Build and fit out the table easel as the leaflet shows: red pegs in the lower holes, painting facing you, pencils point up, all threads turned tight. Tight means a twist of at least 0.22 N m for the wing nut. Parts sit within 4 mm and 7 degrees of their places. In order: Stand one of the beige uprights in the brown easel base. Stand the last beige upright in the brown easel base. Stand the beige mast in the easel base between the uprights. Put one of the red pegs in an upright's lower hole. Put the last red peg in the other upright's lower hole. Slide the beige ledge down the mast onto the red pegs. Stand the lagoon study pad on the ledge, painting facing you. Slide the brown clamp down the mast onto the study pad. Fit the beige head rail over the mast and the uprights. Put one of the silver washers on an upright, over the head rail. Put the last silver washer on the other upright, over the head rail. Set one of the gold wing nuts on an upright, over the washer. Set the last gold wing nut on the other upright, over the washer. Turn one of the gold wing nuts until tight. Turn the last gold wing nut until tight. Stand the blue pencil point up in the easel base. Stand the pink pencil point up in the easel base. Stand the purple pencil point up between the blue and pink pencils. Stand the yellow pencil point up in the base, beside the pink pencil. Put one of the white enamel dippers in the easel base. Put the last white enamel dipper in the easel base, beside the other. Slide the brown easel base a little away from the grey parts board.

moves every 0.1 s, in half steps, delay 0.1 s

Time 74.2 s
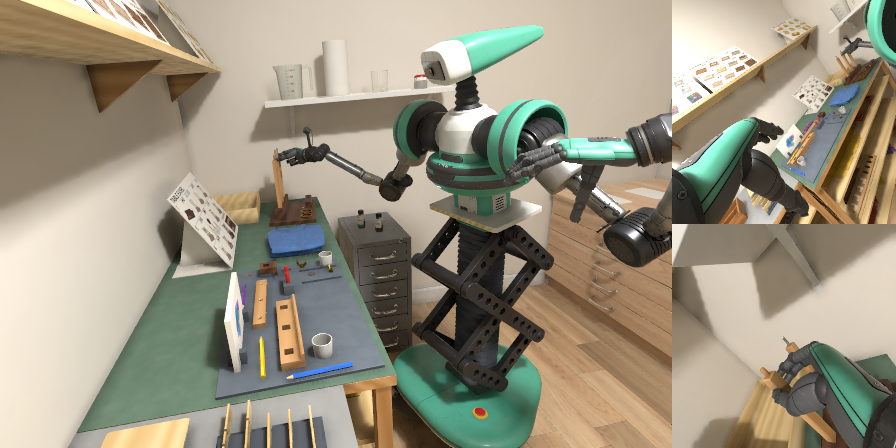C520 R432573675404527497496495600012t516534624i523562625m506561625r490542557l480538554e550598622 L584549407457587524576550457096t515512623i521394624m504394625r487393622l472396602e646582429

R500512500
R501512502
R500510500
R500508500
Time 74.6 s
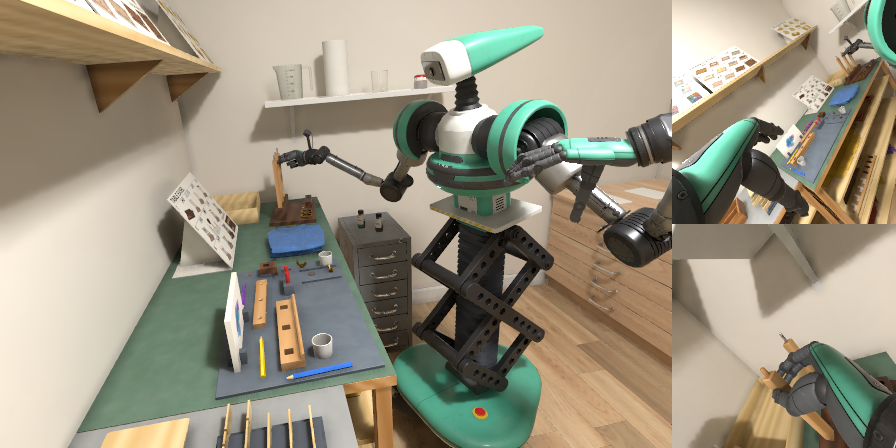C520 R432575675404527497496495600012t516534624i523562625m506561625r490542557l480538554e551598622 L584549407457587524576550457096t515512623i521394624m504394625r487393622l472396602e646582429

R500506500
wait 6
Rt501513496i499494498m500493497l500500501
Rt499500500i500499500m500499500l500500501
Rt500499500i500501500m500501500l501500500
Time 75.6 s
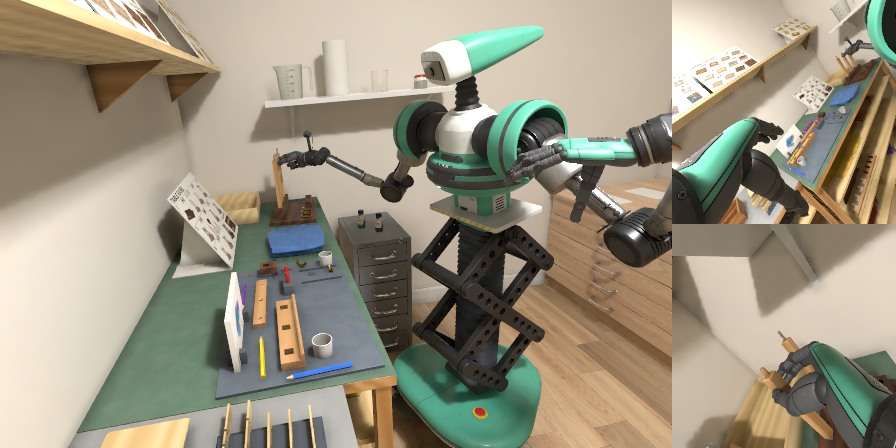C520 R432576675404527497496495600014t516533624i523562626m506561626r490542557l479538554e551598621 L584549407457587524576550457096t515512623i521394624m504394625r487393622l472396602e646582429

Rt500499500i500502500m500502500l501500500
Rt500499500i500502500m500502500
Rt500498500i500503500m500503500
Rt500494500i500505500m500505500r500499502l500500501
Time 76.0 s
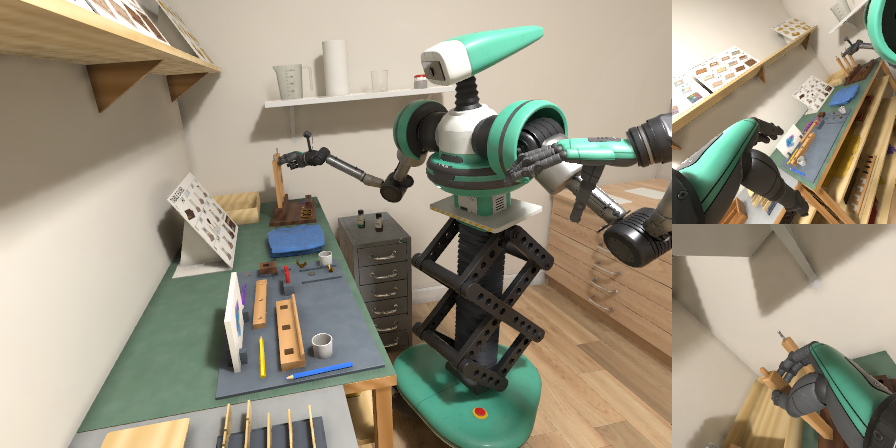C520 R432576675404527497496495600018t516531624i524565626m506564626r490542556l479538554e551598621 L584549407457587524576550457096t515512623i521394624m504394625r487393622l472396602e646582429

Rt499494500i500503500r500498506l500500503
Rt499496500i500502500
hold
R509496498r500500502l501501501
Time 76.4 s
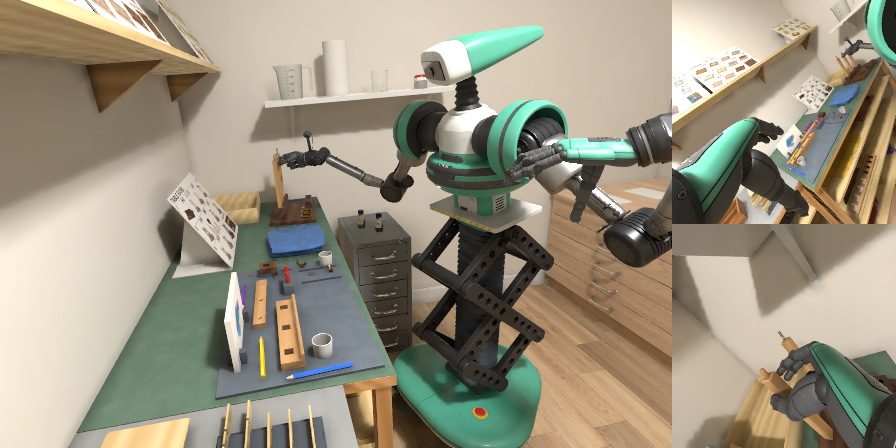C520 R432576675404527497496495600027t515526624i524568626m506568626r490540562l479538557e551598621 L584549407457587524576550457096t515512623i521394624m504394625r487393622l472396602e646582429

R523492498r500500502
R542490486503498498500r500500502l500501501
R557488470508496494500r500500502l500500501
R556492438514492489500r500500502l500500501e566510495
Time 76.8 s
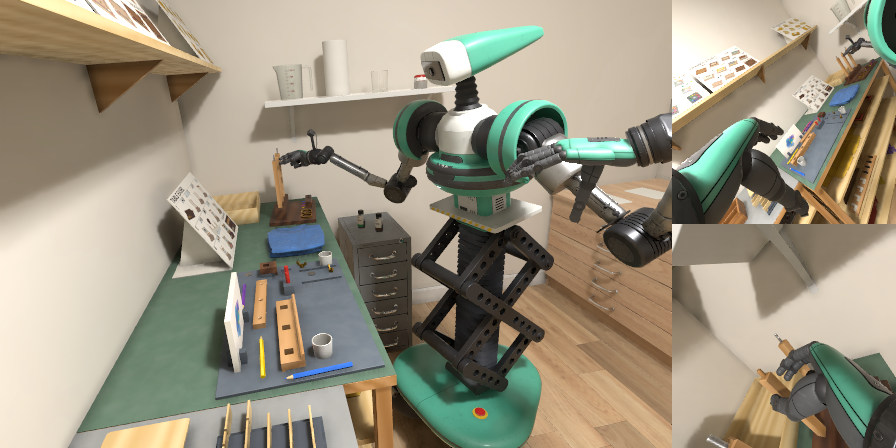C520 R439574672404528497495493600028t515525624i524568626m506568626r490540564l479538558e558600621 L584549407457587524576550457096t515512623i521394624m504394625r487393622l472396602e646582429

R539502401522486483500l500500501e562510493
R514512375529482478500l500501501e547508490
R494520365530480477500e526506491
R481522364530480477500e509502496
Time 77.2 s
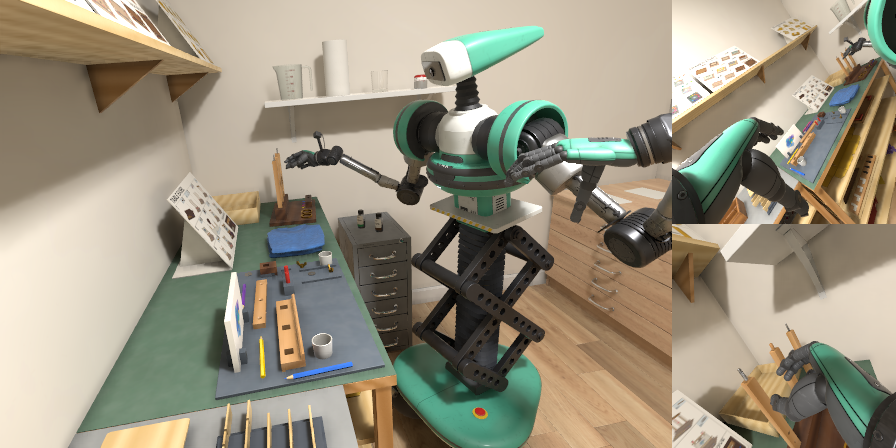C520 R445576654408539494485479597028t515525624i524568626m506568626r490540566l478539559e567602619 L584549407457587524576550457096t515512623i521394624m504394625r487393622l472396602e646582429

R477526365530480477500e496500501
R474526365529478478500e486496505
R472526366529478478500e476494508
R474524368527476480500e464494509
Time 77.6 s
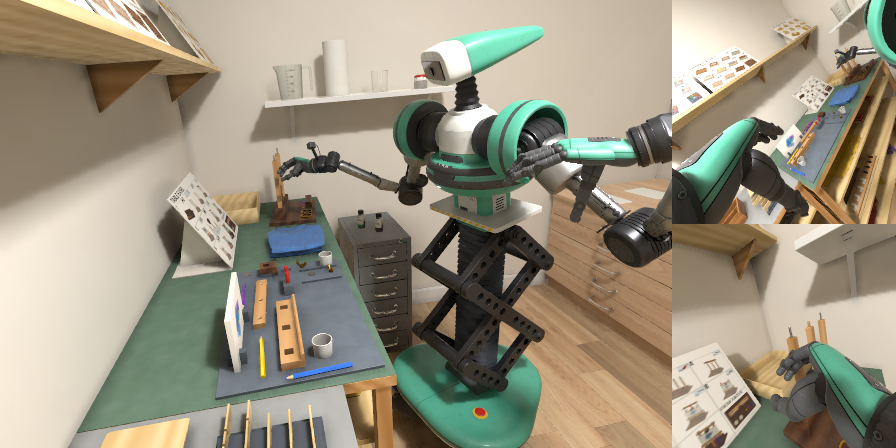C520 R441581627416554492468463587028t515525624i524568626m506568626r490540566l478539559e566602619 L584549407457587524576550457096t515512623i521394624m504394625r487393622l472396602e646582429

R474524368527476480500e453494507
R476526368526476478500e444492505
R478524367526476478500e434488499
R481526367525476476500e430490490
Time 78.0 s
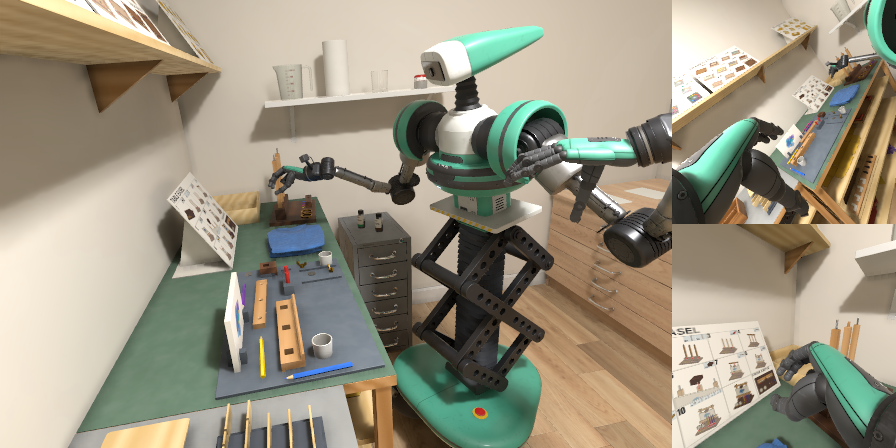C520 R436587600426567492449454573028t515525624i524568626m506568626r490540566l478539559e558601620 L584549407457587524576550457096t515512623i521394624m504394625r487393622l472396602e646582429

R484524368525476476500e424492479
R487524365525476476500e423494467
R491524364525476476500e425496456
R496522364524474475500
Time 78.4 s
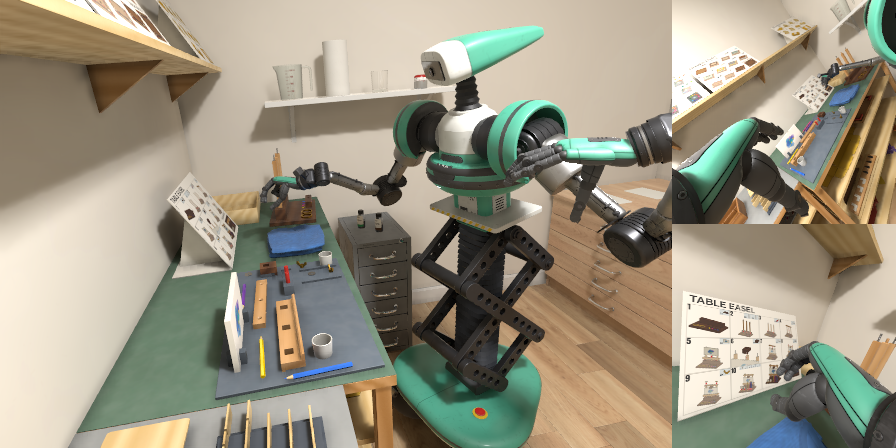C520 R434593569441581495430452552028t515525624i524568626m506568626r490540566l478539559e539599613 L584549407457587524576550457096t515512623i521394624m504394625r487393622l472396602e646582429

R500522366524474472500
R504522365524474472500
R511522364522476473500
R517522365521476472500
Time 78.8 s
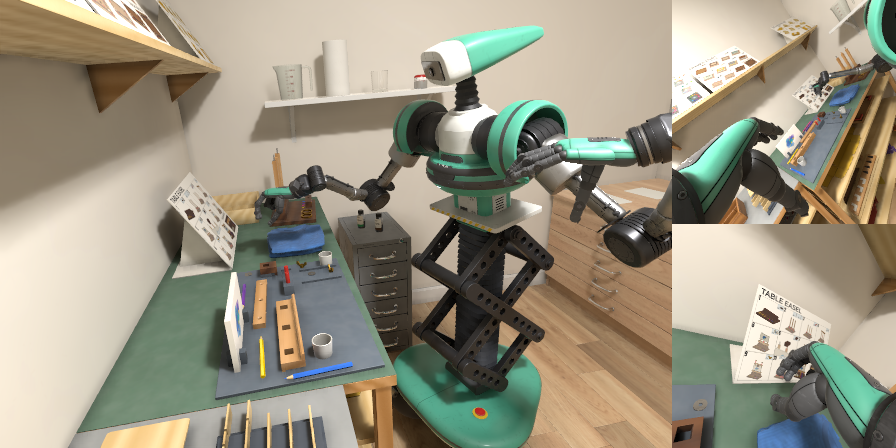C520 R436598542457590501414459531028t515525624i524568626m506568626r490540566l478539559e526599597 L584549407457587524576550457096t515512623i521394624m504394625r487393622l472396602e646582429

R522520366523476470500e454484405
R531520367523478470500e459478401
R538520370523478470500
R544522375522480469500
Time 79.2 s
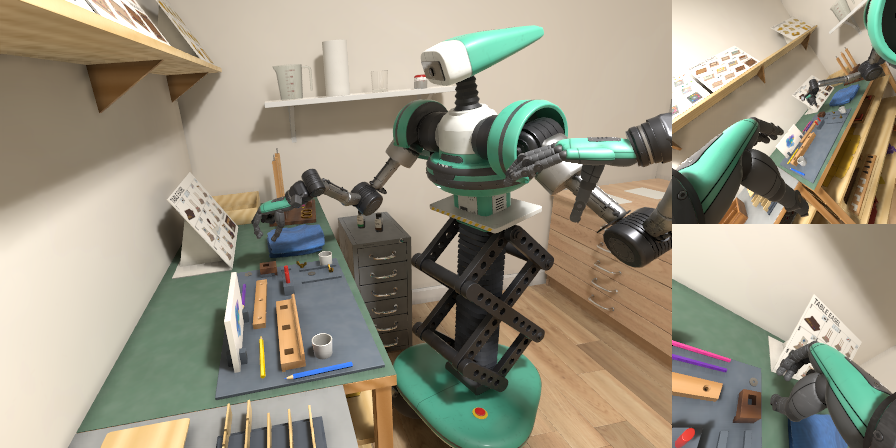C520 R442602519473596511405472513028t515525624i524568626m506568626r490540566l478539559e520596582 L584549407457587524576550457096t515512623i521394624m504394625r487393622l472396602e646582429

R548522387520482470500
R550524403520484473500
R545524424518486477500
R535524447513488480500
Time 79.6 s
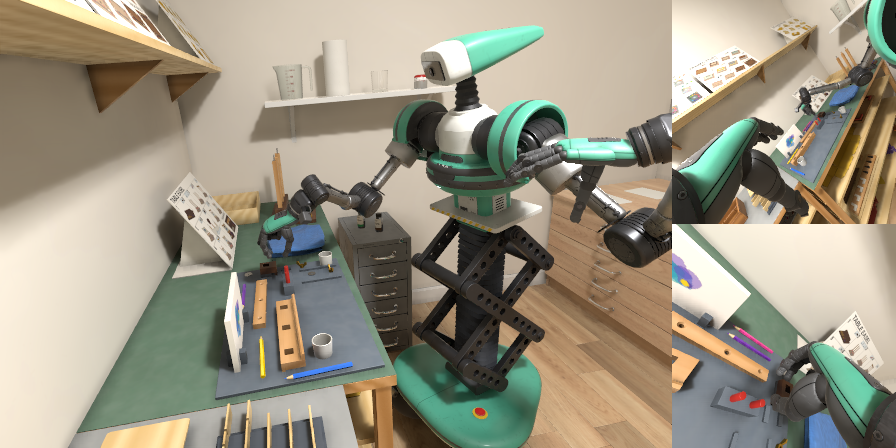C520 R452607498491597523400491499028t515525624i524568626m506568626r490540566l478539559e517591562 L584549407457587524576550457096t515512623i521394624m504394625r487393622l472396602e646582429

R523524468509492486500
R514520485506494491500
R506510495
hold
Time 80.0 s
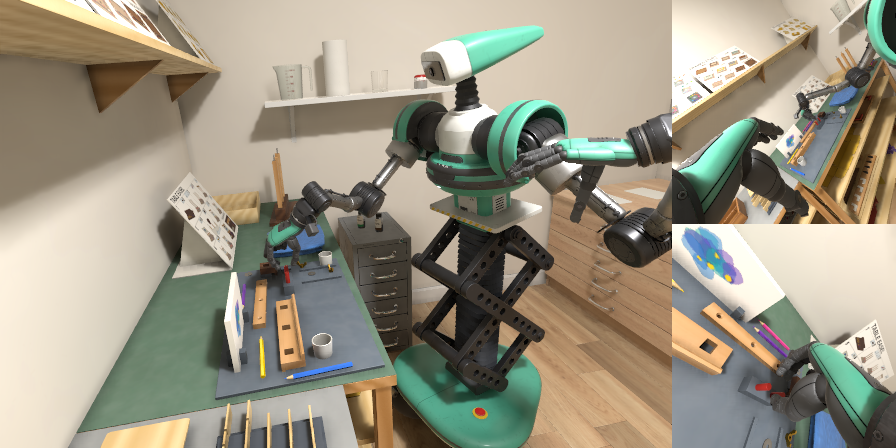C520 R457611492498596529400500493028t515525624i524568626m506568626r490540566l478539559e519589554 L584549407457587524576550457096t515512623i521394624m504394625r487393622l472396602e646582429

R500500500500500500500
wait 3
R500506500500498500500t500503499i500498499m500498499
R500514500500496500500t501511498i500494499m500494498r500500499l501500499
R502524499t500503500i500499500m500498500r500500501l501500500
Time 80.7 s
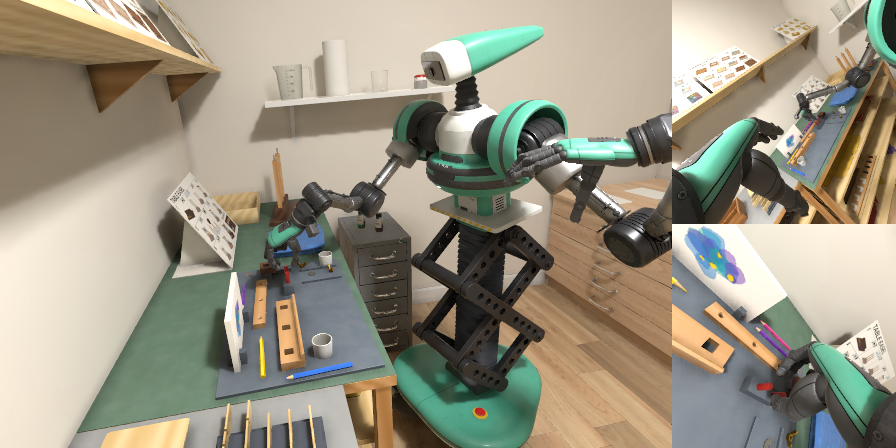C520 R457612492498596529400500492025t515527624i523567625m506567625r490540566l478539559e519589554 L584549407457587524576550457096t515512623i521394624m504394625r487393622l472396602e646582429

R500528497502496499500t501509498i499496499m500496499r500500499l500500499
R500528497t499496501i500501501m500501501r500500501l500500501
R500524500
R500518500
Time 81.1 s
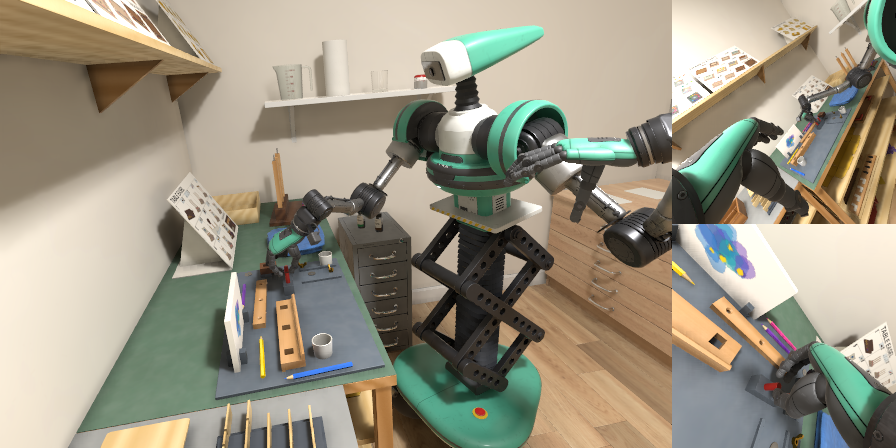C520 R457618492498595530401501490017t515532624i523565625m506564625r490540566l479539559e520590555 L584549407457587524576550457096t515512623i521394624m504394625r487393622l472396602e646582429

R498512501
hold
hold
hold
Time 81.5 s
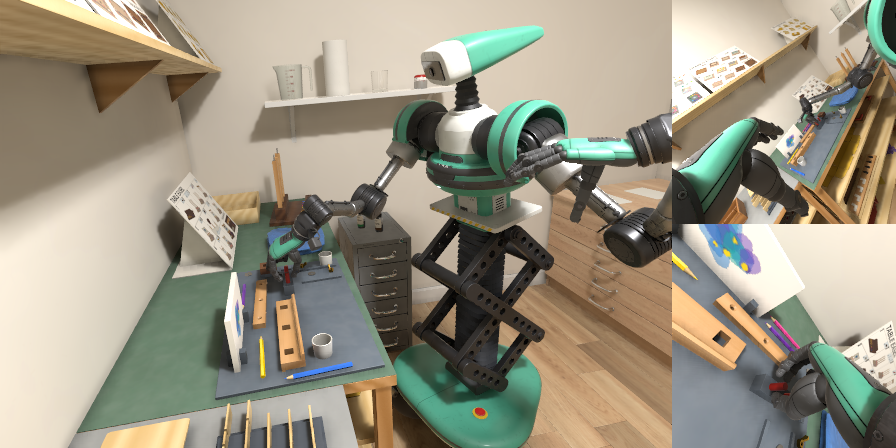C520 R457620492498595530401501490022t515528624i524566626m506565625r490540566l479539560e520591555 L584549407457587524576550457096t515512623i521394624m504394625r487393622l472396602e646582429

Rt500505500i500493500m500495500
hold
Rt500505500i500493499m500494500
Rt500504500i500493499m500494500
Rt500504500i500494500m500495500
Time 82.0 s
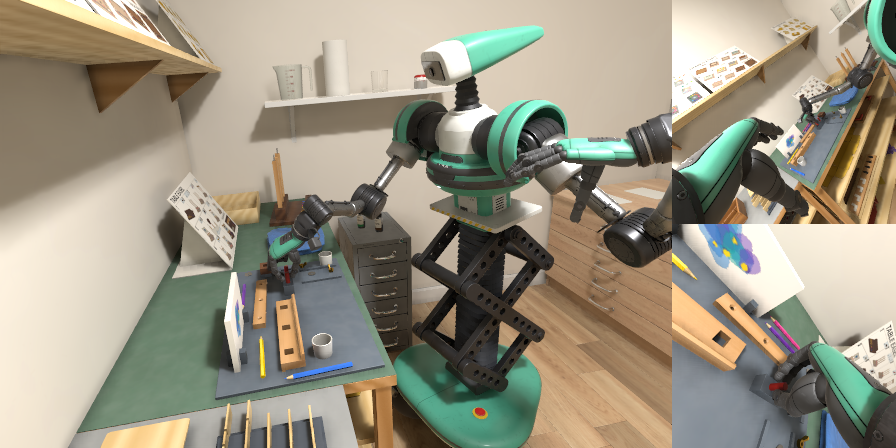C520 R457620492498595530401501490010t515533624i524558625m506559626r490540566l479539560e520591555 L584549407457587524576550457096t515512623i521394624m504394625r487393622l472396602e646582429

Rt500504500i500495500m500494500
Rt500501500m500499500
Rt501509497i499497498m500496497r500500499l500500499
Rt502517494i498494497m500493496r500500497l501500497
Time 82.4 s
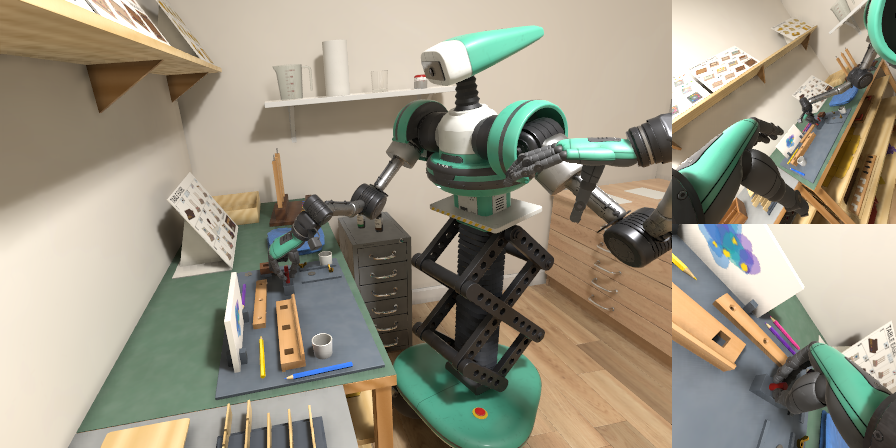C520 R457620492498595530401501490005t515534625i524553626m506556626r490540566l479539560e520591555 L584549407457587524576550457096t515512623i521394624m504394625r487393622l472396602e646582429

Rt502521492i498492496m499490495
R501496502r500500497l501501497
R501490502i498491497m499489495r500500497l501500497
R500478500r500500497
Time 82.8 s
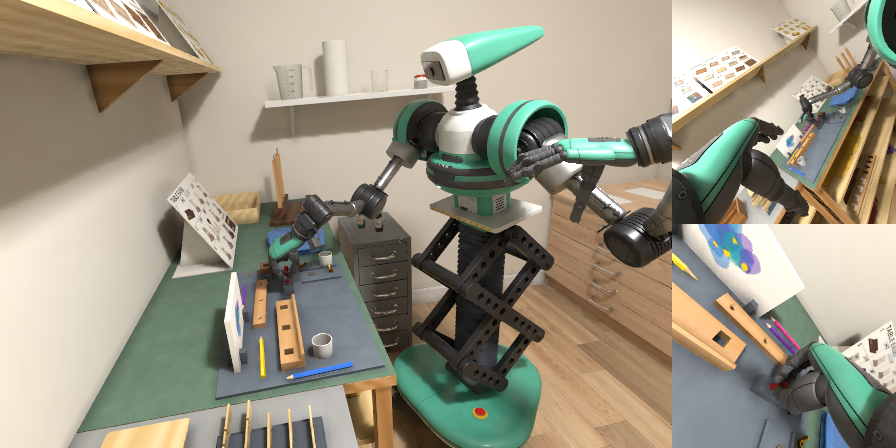C520 R457619492498595530401501490001t515538624i524552625m506556626r490540563l479540556e520591555 L584549407457587524576550457096t515512623i521394624m504394625r487393622l472396602e646582429

R500468500r500500497l500500498
R500462500e487488500
R501462502r500501497l500500498
R501466502
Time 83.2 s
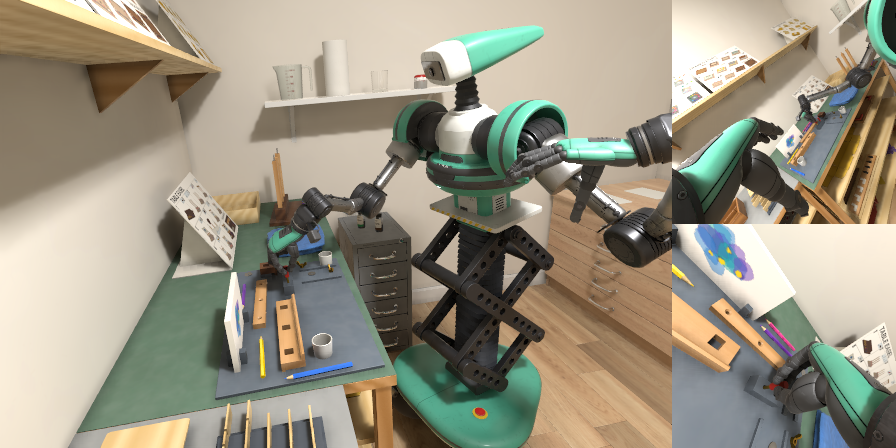C520 R457614492498595530401501490001t515538624i524552625m506556626r490540560l479540554e519589555 L584549407457587524576550457096t515512623i521394624m504394625r487393622l472396602e646582429

R500474500m500489494r500501498l500501498
R500484500
R500492500
Rt501518493r500501499l500501499
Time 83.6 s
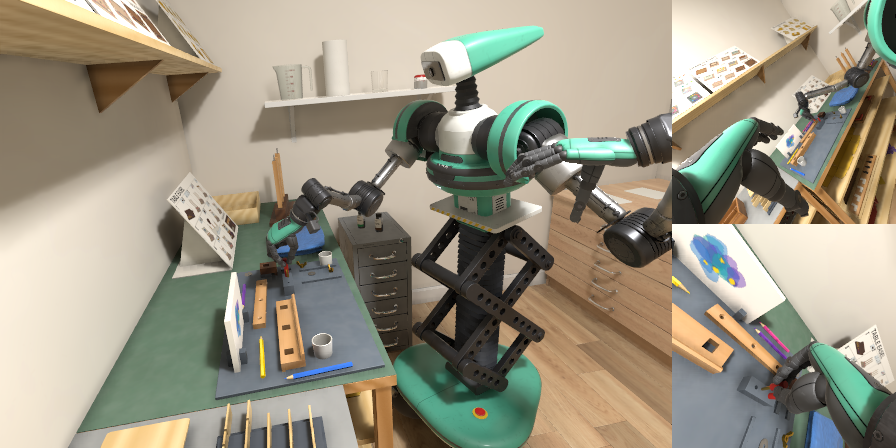C520 R457609492498595530401501490001t516537624i524552625m507556626r490541557l478541552e517588554 L584549407457587524576550457096t515512623i521394624m504394625r487393622l472396602e646582429

hold
hold
Rm499493497r499501499l501499502
hold
hold
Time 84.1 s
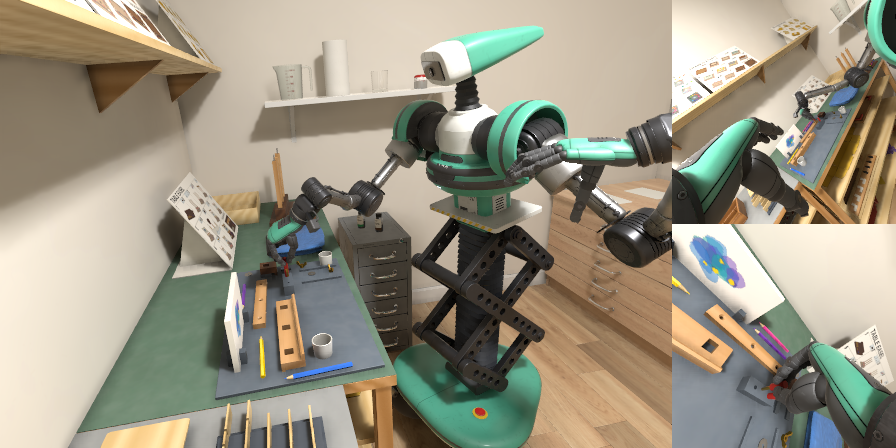C520 R457609492498595530401501490001t515538624i524552625m507556626r490542556l479541552e517588554 L584549407457587524576550457096t515512623i521394624m504394625r487393622l472396602e646582429

Rl501499501
Ri498493497
Rm499493497l501499501
hold
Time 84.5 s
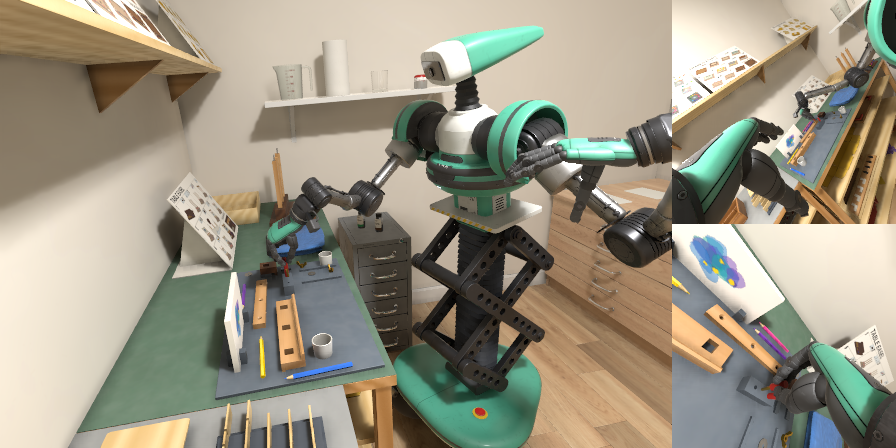C520 R457609492498595530401501490001t515538624i524552625m507557626r490542556l479540553e517588554 L584549407457587524576550457096t515512623i521394624m504394625r487393622l472396602e646582429

hold
hold
R500488503495504504500
R500474507490510507500
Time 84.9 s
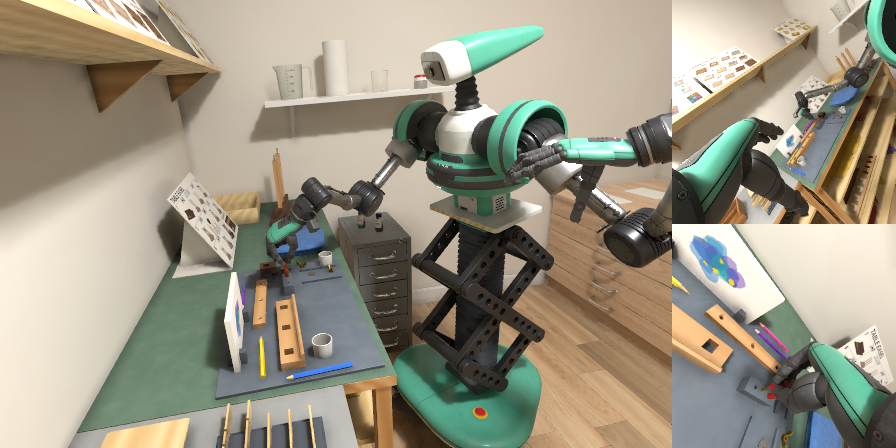C520 R457608492497596529400500490001t515539623i524552625m506557626r490542556l479539553e517588554 L584549407457587524576550457096t515512623i521394624m504394625r487393622l472396602e646582429

R499462518483516510500
R497456530478520514500
R495456551470524520500
R496458568465528526500
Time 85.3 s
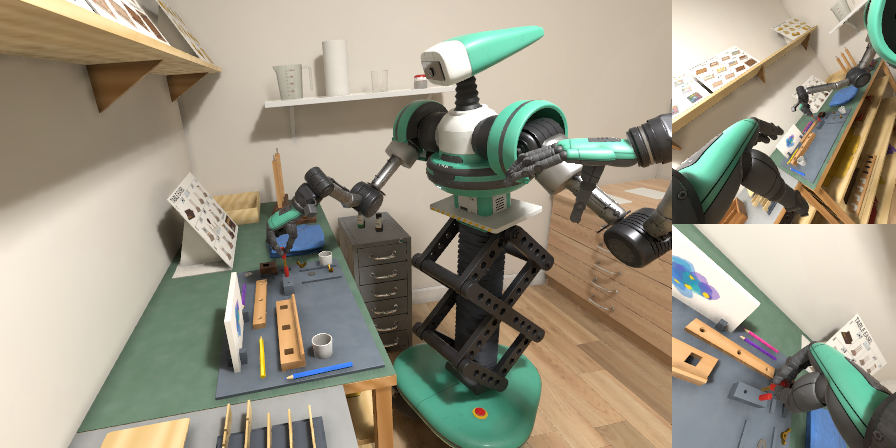C520 R456601495492598518400492502001t515539623i524552625m506557626r490542556l479539553e518589557 L584549407457587524576550457096t515512623i521394624m504394625r487393622l472396602e646582429

R496466588463530530500
R496474598464532532500e530540587
R496484608467532532500
R496492612467534532500
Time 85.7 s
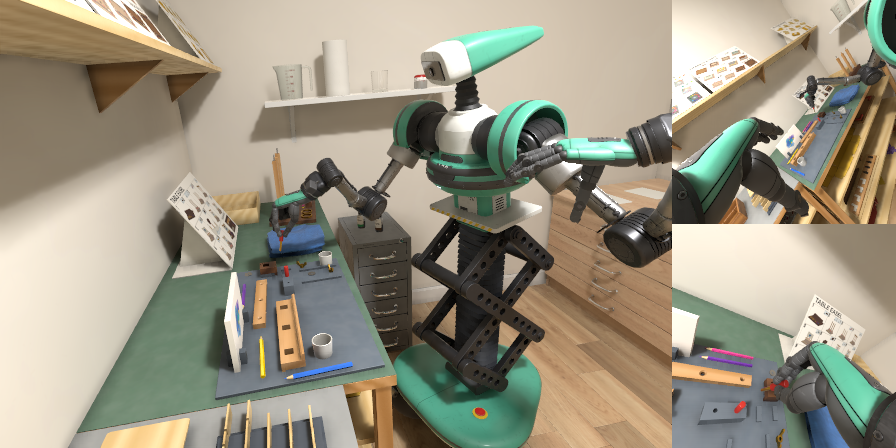C520 R454594515470595493408473530001t515539623i524552625m506557626r490542556l479539553e524600577 L584549407457587524576550457096t515512623i521394624m504394625r487393622l472396602e646582429

R500498620467534529500
R502502626467536529500
R504508632469536528500e576518595
R505512634469538526500e581510589
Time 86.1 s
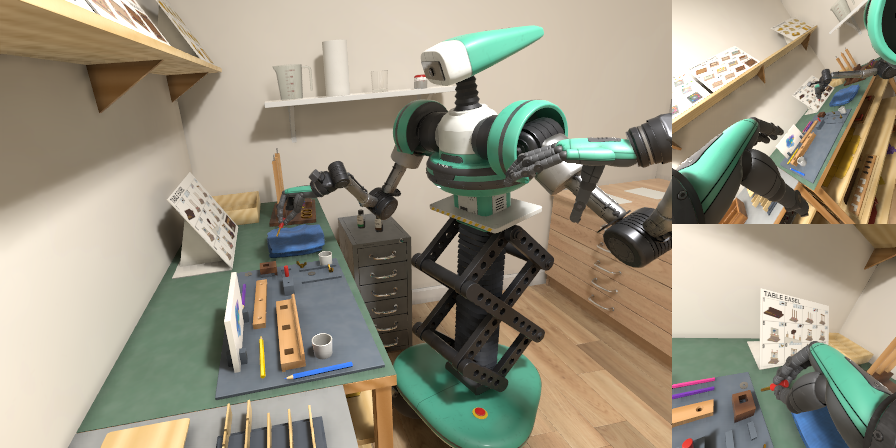C520 R453594539449584482425467557000t515539623i524552625m506557626r490542556l479539553e538605596 L584549407457587524576550457096t515512623i521394624m504394625r487393622l472396602e646582429

R506514632471536524500e586504578
R508516631470536523500e591500565
R510518630470536520500e591498552
R511518632470536517500e590494537
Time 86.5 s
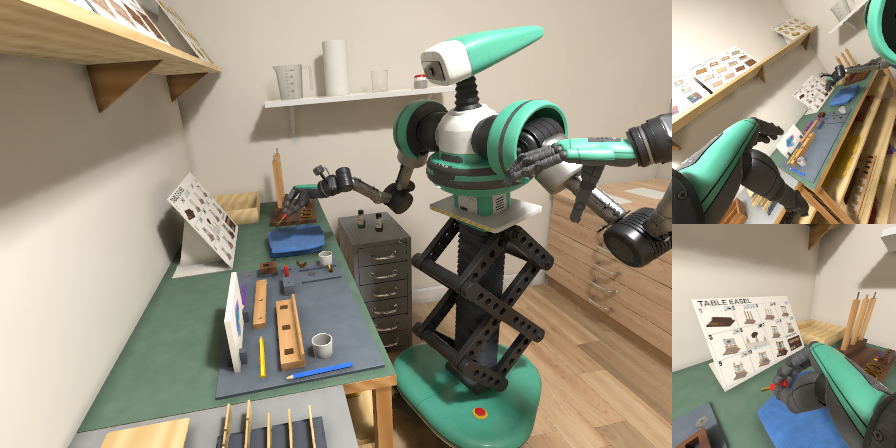C520 R454597566432570479447472580000t515539623i524552625m506557627r490542556l479539553e556606610 L584549407457587524576550457096t515512623i521394624m504394625r487393622l472396602e646582429

R511522632469534516500e589494526
R514524632468532514500e585494517
R515524631468530511500e579494506
R515524631467530509500e570492497
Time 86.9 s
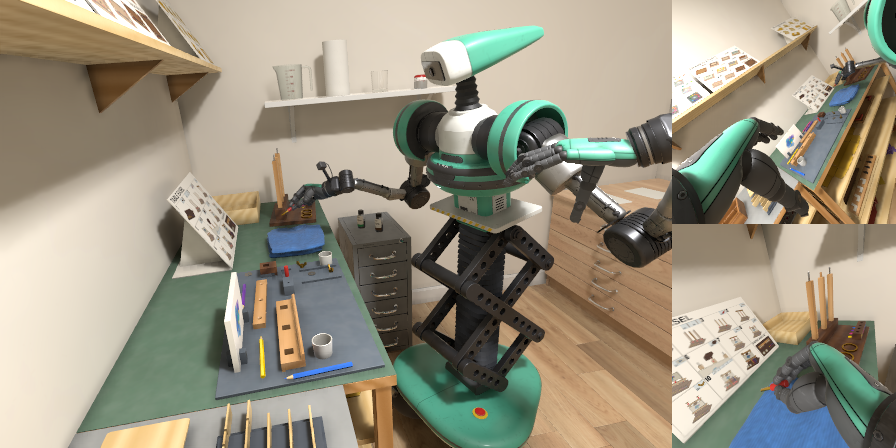C520 R455601592421559481468488594000t515539623i524552625m506558627r490542556l479539553e573604615 L584549407457587524576550457096t515512623i521394624m504394625r487393622l472396602e646582429

R515524631466528511500e561490495
R518528631463528510500e552492493
R518528631462526509500e542492496
R517526630460524510500e530492500
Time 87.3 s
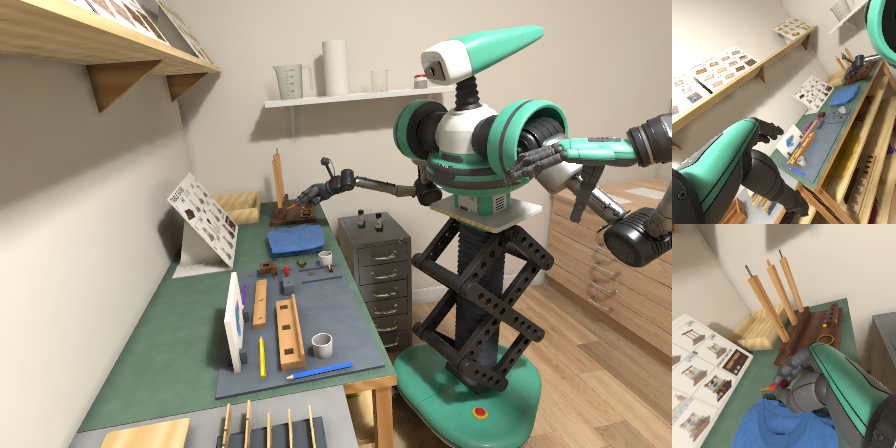C520 R458606619414549482486511598000t515539623i524552625m506558627r490542556l479539553e584602614 L584549407457587524576550457096t515512623i521394624m504394625r487393622l472396602e646582429

R511526629457522512500e519492506
R507528627452520513500e508492511
R498524614454518515500e494494515
R489522596456516515500e481498514
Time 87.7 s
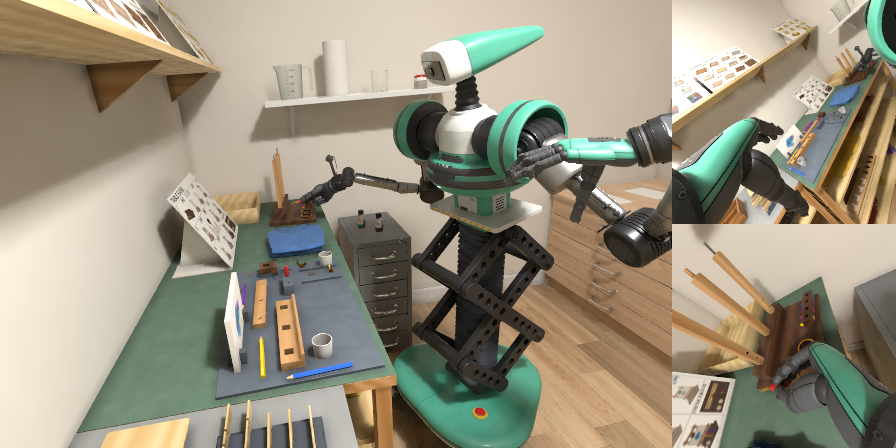C520 R459611644408535481497541591000t515539623i524552625m506558627r490542556l479539553e586600617 L584549407457587524576550457096t515512623i521394624m504394625r487393622l472396602e646582429

R476516565464516515500e468506507
R467510542471514512500
R466506521482512509500
R469502508489510506500
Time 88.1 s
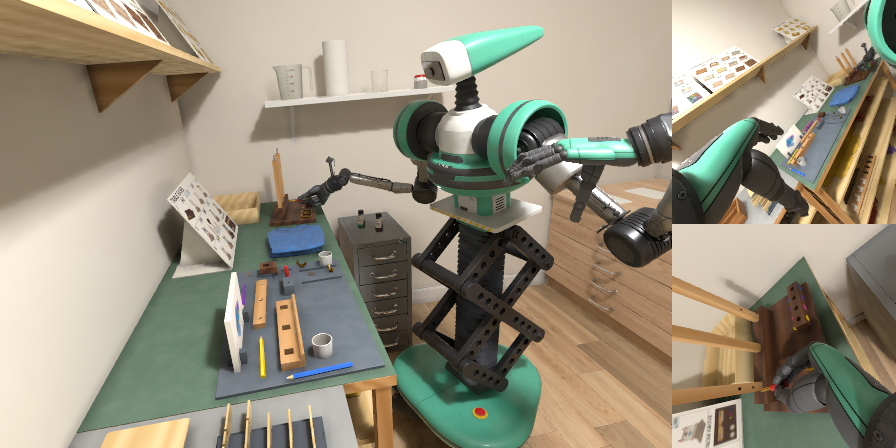C520 R453613654404523484501560580000t515539623i524552625m506558627r490542556l479539553e579602617 L584549407457587524576550457096t515512623i521394624m504394625r487393622l472396602e646582429

R482502499494506502500
hold
R500500500
hold
hold
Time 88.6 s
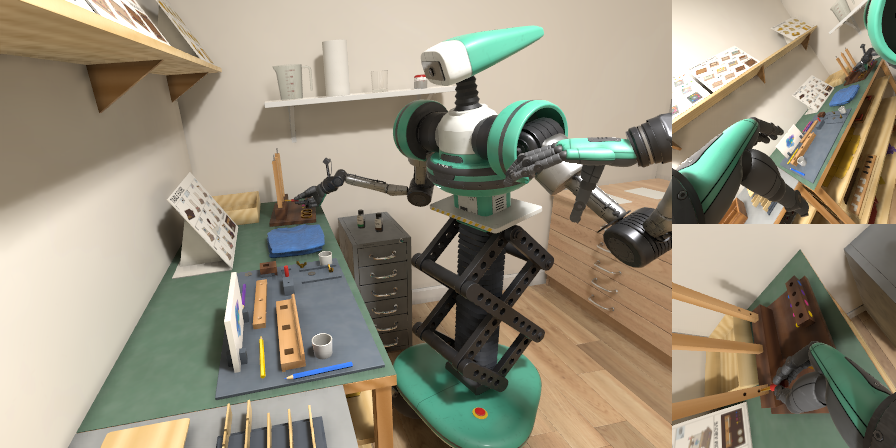C520 R450613654403522486502562579000t515539623i524552625m506558627r490542556l479539553e576603616 L584549407457587524576550457096t515512623i521394624m504394625r487393622l472396602e646582429

hold
R496500498499502496500
R492498496501506492500
R489498496501506492500
R490498497501504494500
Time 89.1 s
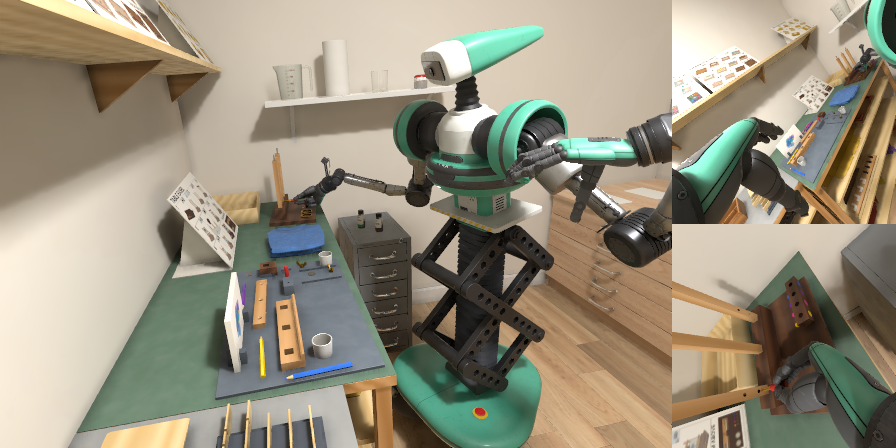C520 R449613654404526488507561579000t515539623i524552625m506558627r490542556l479539553e573603616 L584549407457587524576550457096t515512623i521394624m504394625r487393622l472396602e646582429

R494500499
R497500500
R500500500499500498500
hold
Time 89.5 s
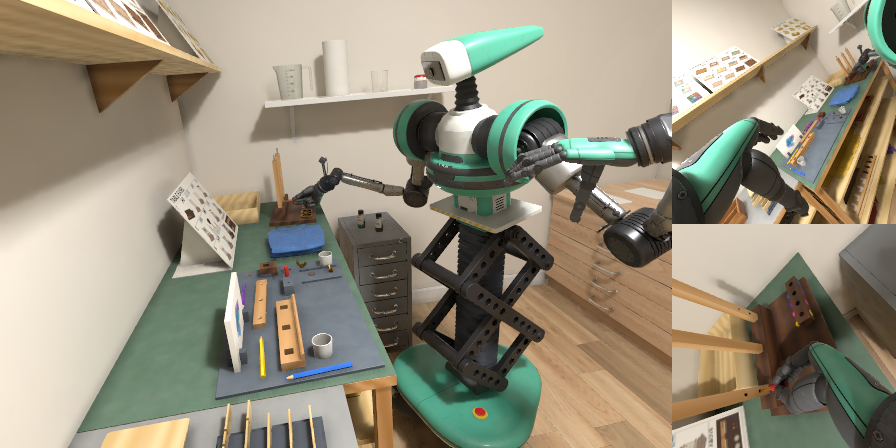C520 R448613653404527489508561578000t515539623i524552625m506558627r490542556l479539553e572603616 L584549407457587524576550457096t515512623i521394624m504394625r487393622l472396602e646582429

hold
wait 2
R497498500502500499500
R496498498500502497500
R494500499
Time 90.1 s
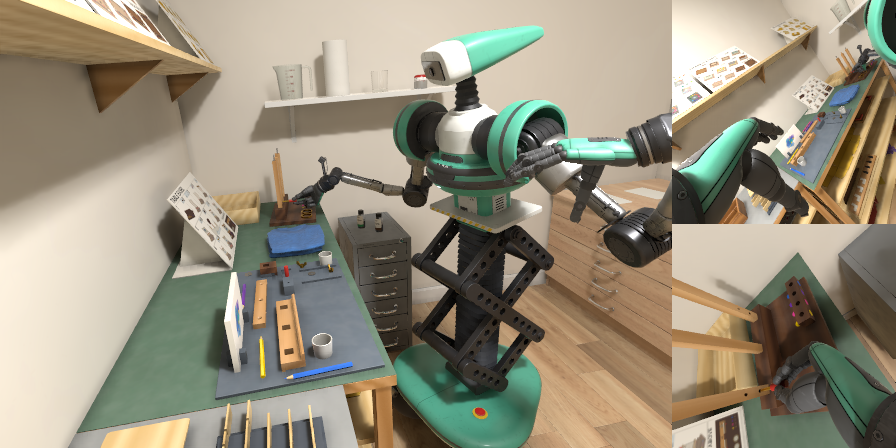C520 R448613653405528489509561579000t515539623i524552625m506558627r490542556l479539553e572603616 L584549407457587524576550457096t515512623i521394624m504394625r487393622l472396602e646582429

R494500499
R493500500
R492498499
R490500500
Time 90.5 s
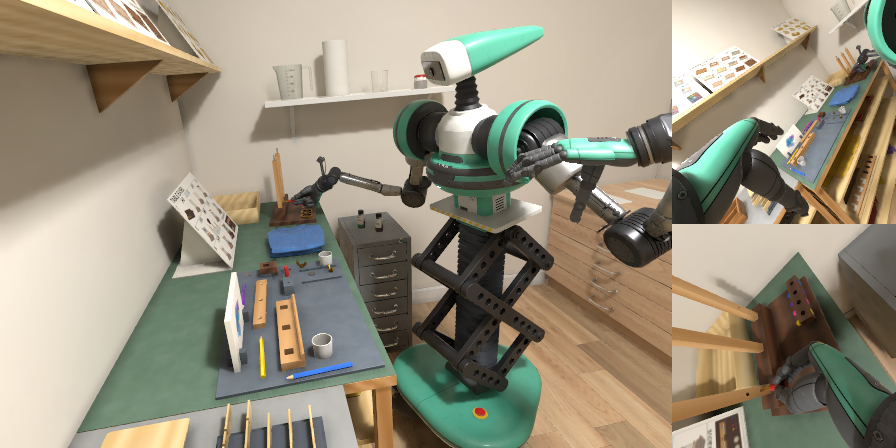C520 R447613653405529490510561578000t515539623i524552625m506558627r490542556l479539553e570603616 L584549407457587524576550457096t515512623i521394624m504394625r487393622l472396602e646582429

R489500498
R487500500
R487500500
R487500500
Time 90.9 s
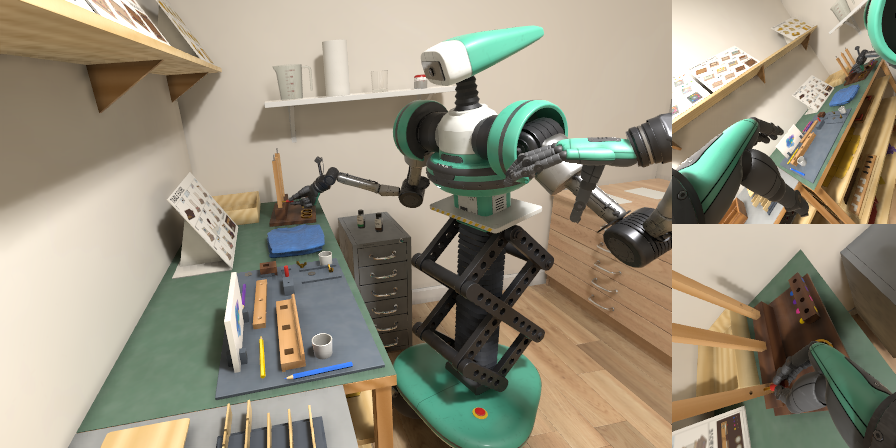C520 R444613653405529490510561578000t515539623i524552625m506558627r490542556l479539553e567604616 L584549407457587524576550457096t515512623i521394624m504394625r487393622l472396602e646582429

R489500498
R489498498e492496509
R487500500e492494509
R487500500e489496506
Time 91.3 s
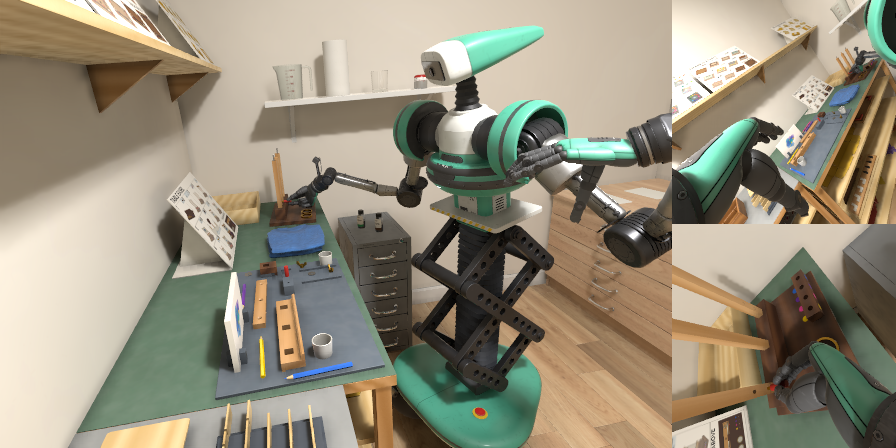C520 R442613653405529490510561578000t515539623i524552625m506558627r490542556l479539553e566603617 L584549407457587524576550457096t515512623i521394624m504394625r487393622l472396602e646582429

R490500500e490498500
R494500499e494500499
R497500500e497500500
hold
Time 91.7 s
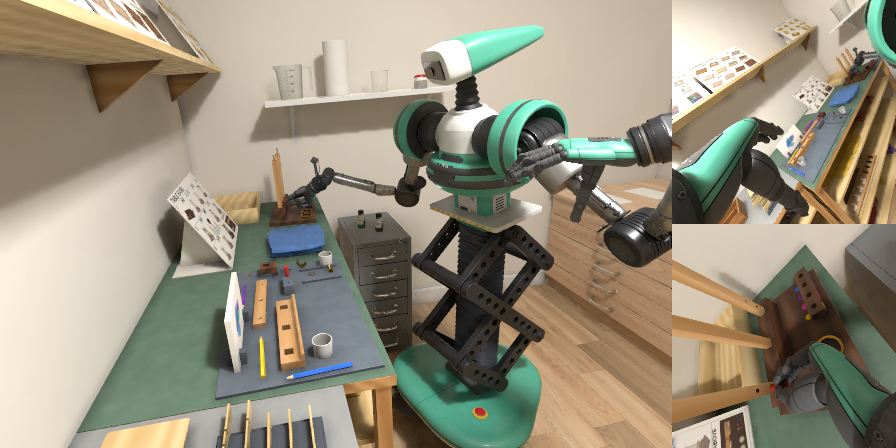C520 R440613653405529490510561578000t515539623i524552625m506558627r490542556l479539553e564603617 L584549407457587524576550457096t515512623i521394624m504394625r487393622l472396602e646582429

R498500501
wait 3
Rt501508497i499497498m500496498l500499501
Rt500499500i500499500m500499500l500500501
Ri500501500m500501500l500501500
Rt500499500i500502500m500502500l500501500
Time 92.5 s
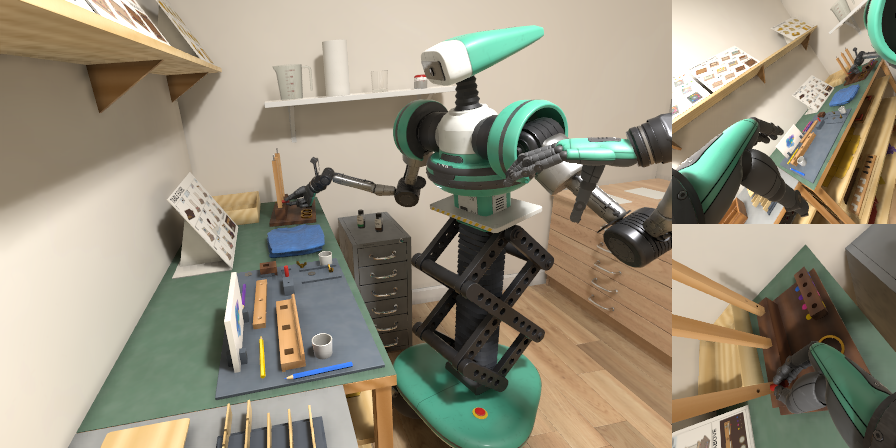C520 R440613653405529490510561578002t515538623i524552625m506558627r490542556l478539554e564603617 L584549407457587524576550457096t515512623i521394624m504394625r487393622l472396602e646582429

Rt500499500i500503500m500502500
Rt500498500i500503500m500502500
Rt500491500i500511500m500507499r500499504l501500502
Ri500511500m500505498l501499503
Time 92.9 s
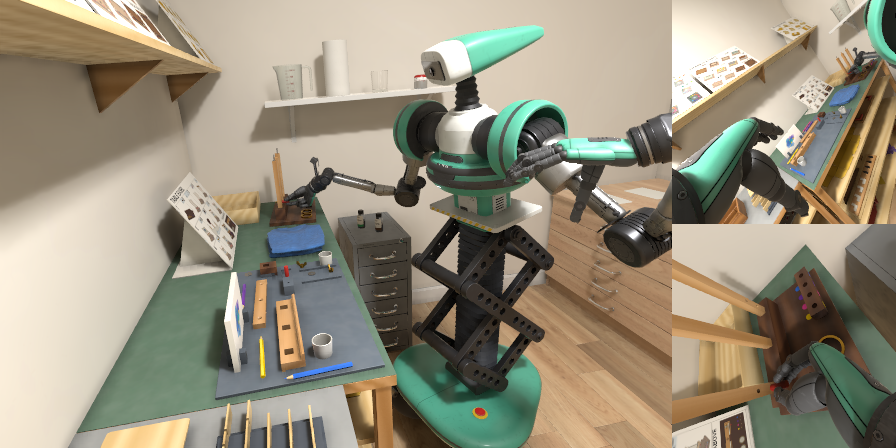C520 R440613653405529490510561578008t515536624i524556625m506561627r490543556l478540554e564603617 L584549407457587524576550457096t515512623i521394624m504394625r487393622l472396602e646582429

Rt500495501i500508501r501497504
Ri500502501r500499505l501499502
R508498501m501499500r500499505l501500502
R523494500502498499500r500501503
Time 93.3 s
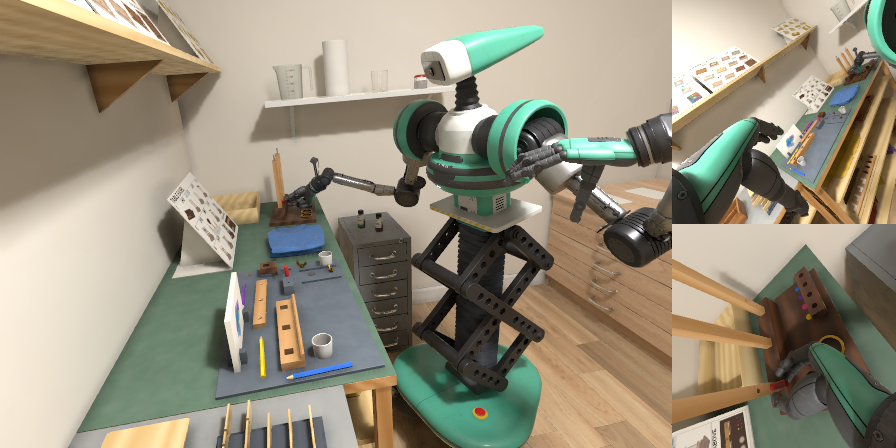C520 R440613653405529490510561578021t515529625i524565626m506566625r490540562l479538557e564603617 L584549407457587524576550457096t515512623i521394624m504394625r487393622l472396602e646582429

R541490492506494498500r500500502l500500501
R556488475509488496500r500500502l500500501
R559488449518480491500e569490506
R547488420526470485500l500501501e564484512
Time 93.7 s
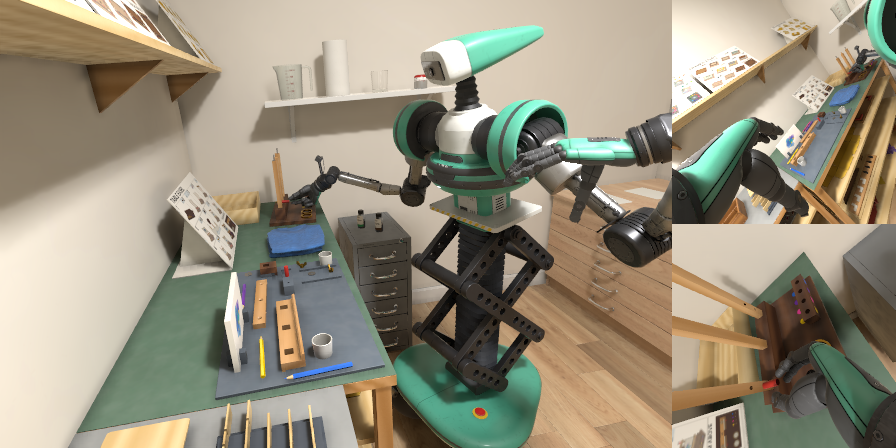C520 R449611650406531486507557582020t515529625i524565626m507565625r490540566l479538559e575602618 L584549407457587524576550457096t515512623i521394624m504394625r487393622l472396602e646582429

R529492398532462483500e547480520
R513494390534460482500e525478524
R501496387536458481500e504478529
R495496386537458483500e487478532
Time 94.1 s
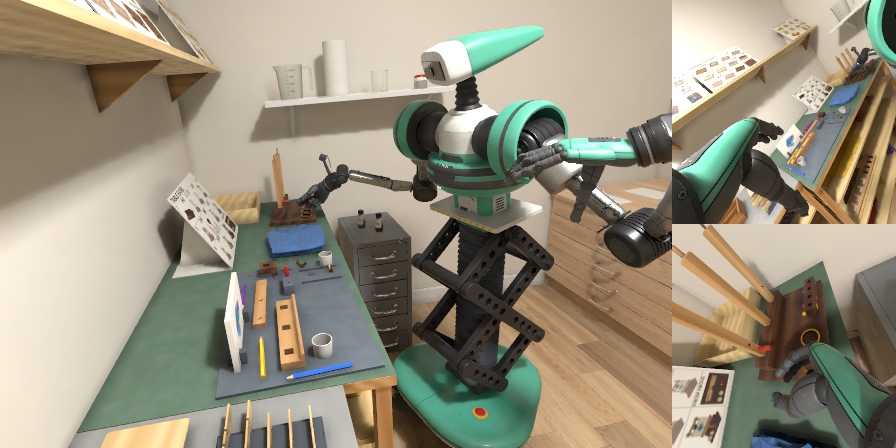C520 R455610632414544474493540591020t515529625i524565626m507565625r490540566l478539560e581599621 L584549407457587524576550457096t515512623i521394624m504394625r487393622l472396602e646582429

R494498385537458483500e473480535
R492498386536460481500e456480535
R490496386536460481500e441480534
R488498384536460481500e426480531
